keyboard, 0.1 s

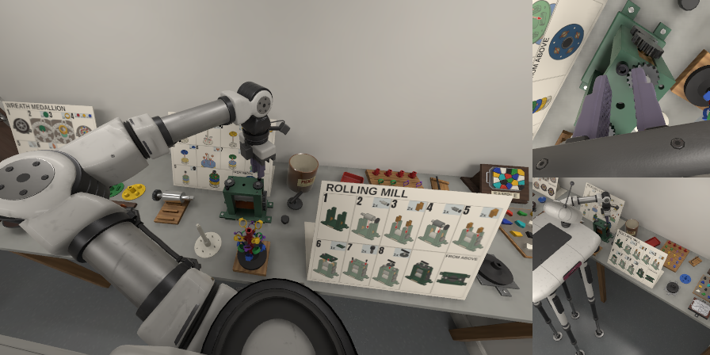R -26 389 407, 0 100 0, 61 0 -79, 21. Base. Head 9 46. Camera 1458, 0 72 70, 100 0 0

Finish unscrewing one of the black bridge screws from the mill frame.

> d1 f6
